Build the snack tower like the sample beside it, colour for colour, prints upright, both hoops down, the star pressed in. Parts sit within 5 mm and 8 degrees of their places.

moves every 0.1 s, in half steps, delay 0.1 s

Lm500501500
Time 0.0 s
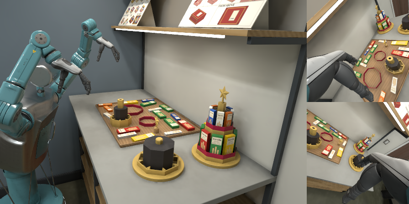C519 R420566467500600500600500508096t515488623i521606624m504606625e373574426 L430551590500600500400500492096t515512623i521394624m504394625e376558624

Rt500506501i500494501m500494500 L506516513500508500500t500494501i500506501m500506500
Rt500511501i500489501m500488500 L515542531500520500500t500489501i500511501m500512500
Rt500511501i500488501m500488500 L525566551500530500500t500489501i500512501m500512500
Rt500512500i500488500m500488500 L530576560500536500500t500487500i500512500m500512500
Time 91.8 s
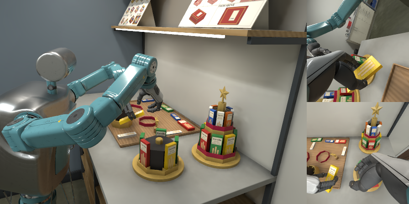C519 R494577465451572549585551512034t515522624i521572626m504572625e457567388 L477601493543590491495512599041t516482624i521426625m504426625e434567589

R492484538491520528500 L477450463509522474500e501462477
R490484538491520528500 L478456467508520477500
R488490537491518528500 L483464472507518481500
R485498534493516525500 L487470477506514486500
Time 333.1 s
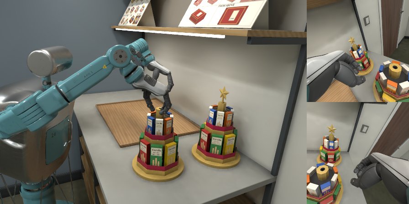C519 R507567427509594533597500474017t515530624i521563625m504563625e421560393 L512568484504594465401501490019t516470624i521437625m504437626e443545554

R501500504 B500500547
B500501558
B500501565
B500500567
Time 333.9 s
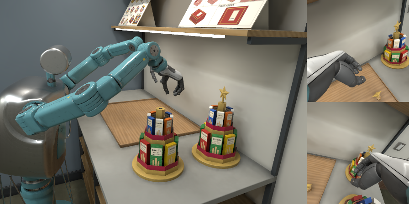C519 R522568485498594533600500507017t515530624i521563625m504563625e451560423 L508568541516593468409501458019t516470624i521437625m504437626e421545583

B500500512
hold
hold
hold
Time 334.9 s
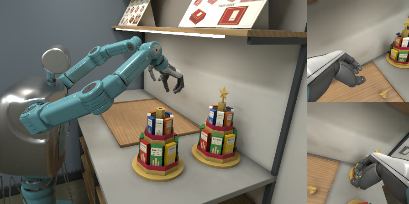C519 R523568491497594533599499511017t515530624i521563625m504563625e455560429 L507568546517593469411501454019t516470624i521437625m504437626e416545587

R477548563474488489500
R472554569472488490500m500504500
R470558574469486488500
R470560576467486489500e508498554
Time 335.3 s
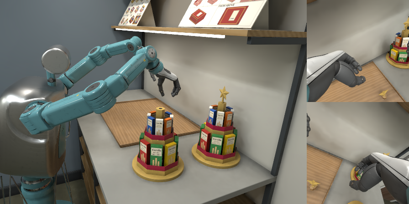C519 R519577502502599517598495519033t515523624i521571625m504571625e456561434 L507568547517593469411501454019t516470624i521437625m504437626e416545587

R470560576467486489500e505496561
R470560576468486491500e504498570
R470562576468486491500e501502575
R472562575467486493500
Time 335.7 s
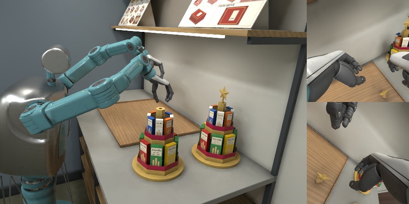C519 R513589517509599494595493530034t515522624i521572625m504571625e458561446 L506568547517593469411501454019t516470624i521437625m504437626e416545586

R473562571467486493500
R474560566469486495500
R477558557474488495500
R484554544478492496500
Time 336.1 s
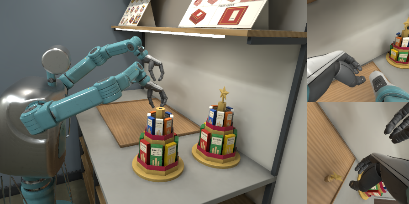C519 R507602531516595472591497541034t515522624i521572625m504571625e457563464 L506568547517594469411501454019t516470624i521437625m504437626e416546586

R492548523487496498500
R501538502494498500500
R503522495
hold
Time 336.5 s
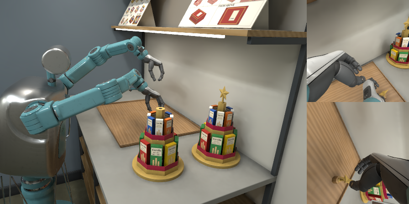C519 R505612536519591462589500545034t515522624i521572625m504571625e456568472 L506568547517593469411501454019t516470624i521437625m504437626e416546586

R500500500
hold
hold
hold
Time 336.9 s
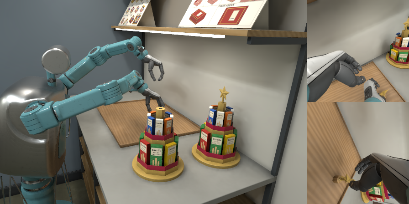C519 R506613536519591462589500545034t515522624i521572625m504571625e456568472 L506568547517593469411501454019t516470624i521437625m504437626e416546586

hold
R503522491500502500500e503504491
R509542483500504500500e509514487
R511548482500504500500e509516487
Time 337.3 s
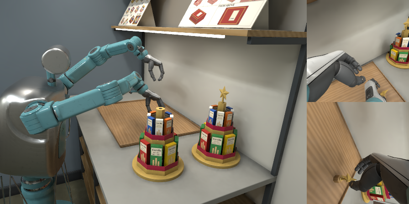C519 R506616534518591462590500544034t515522624i521572625m504571625e457568471 L506568547517593469411501454019t516470624i521437625m504437626e416546587

R510540485500504500500
R503522491
R501508496500502500500
hold
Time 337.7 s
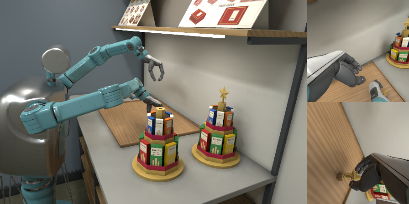C519 R508623532517591461591500542034t515522624i521572625m504571625e458571469 L507568546517593469411501454019t516470624i521437625m504437625e416545587

hold
Rt500502500i500498500m500497500
Rt500504500i500496500m500495500
Rm500495500
Rt500504500i500496500m500495500
Ri500496500m500495500
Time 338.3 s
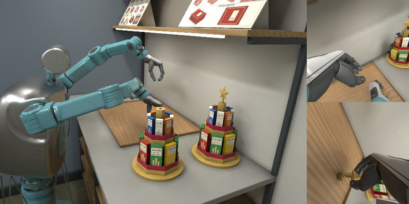C519 R508623532517591461591500542027t515525624i521568625m504567625e458571469 L507568547517593469411501454019t516470624i521437625m504437626e416545587

Rt500503500i500496500m500495500
Rt500503501i500496501m500495500
Rt500503500i500496500m500495500
Rt500504500i500495500m500495500
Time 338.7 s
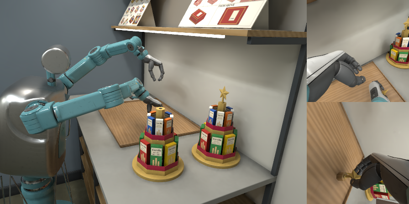C519 R508622532517591461591500542019t515529624i521564625m504561625e458571469 L507568547517593469411501454019t516470624i521437625m504437626e416545587

Rt500505500i500494500m500495500
Ri500495500m500495500
Rt500504500i500495500m500494500
Rt500499500i500494500m500499500
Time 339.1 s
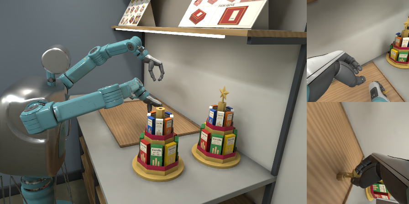C519 R508622532517591461591500542009t515533625i521558626m504556626e458571469 L507568546517593469411501454019t516470624i521437625m504437626e416545587

Rm500500499
Rt500507498i500498498m500497498
Rt501512497i500497498m500496498
R500496500
